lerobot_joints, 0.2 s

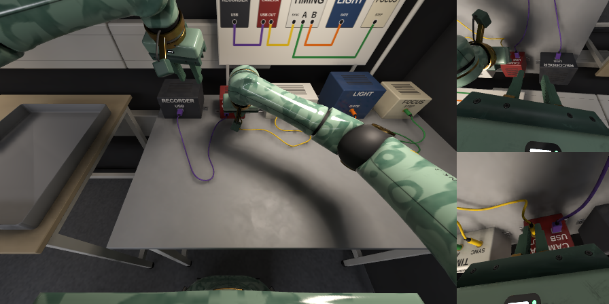R joints 77 9 -70 73 66 -96 87, 660 -40 55, 53 -1 -85, 0 100 -1, 11. L joints 111 29 -86 94 112 -100 82, 586 99 235, 41 -10 -90, 25 97 1, 36. Torso joints 285. Base. Head 0 52. Camera 162 0 463, 61 0 -79, 0 -100 0
{"right_j1.pos": 77.4, "right_j2.pos": 9.5, "right_j3.pos": -70.1, "right_j4.pos": 72.5, "right_j5.pos": 66.0, "right_j6.pos": -96.5, "right_j7.pos": 86.7, "right_grip.pos": 10, "left_j1.pos": 111.5, "left_j2.pos": 29.1, "left_j3.pos": -86.3, "left_j4.pos": 94.2, "left_j5.pos": 112.0, "left_j6.pos": -100.0, "left_j7.pos": 82.4, "left_grip.pos": 32, "t1.pos": 284.6, "forward.pos": 0.0, "left.pos": 0.0, "turn_left.pos": 0.0, "pan.pos": 0.1, "tilt.pos": 52.1}

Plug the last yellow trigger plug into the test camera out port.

{"right_j1.pos": 77.7, "right_j2.pos": 8.7, "right_j3.pos": -70.0, "right_j4.pos": 70.1, "right_j5.pos": 65.2, "right_j6.pos": -94.9, "right_j7.pos": 85.1, "right_grip.pos": 0, "left_j1.pos": 111.4, "left_j2.pos": 29.0, "left_j3.pos": -86.3, "left_j4.pos": 94.0, "left_j5.pos": 112.0, "left_j6.pos": -100.0, "left_j7.pos": 82.2, "left_grip.pos": 32, "t1.pos": 284.6, "forward.pos": 0.1, "left.pos": 0.2, "turn_left.pos": 0.0, "pan.pos": 0.1, "tilt.pos": 52.1}
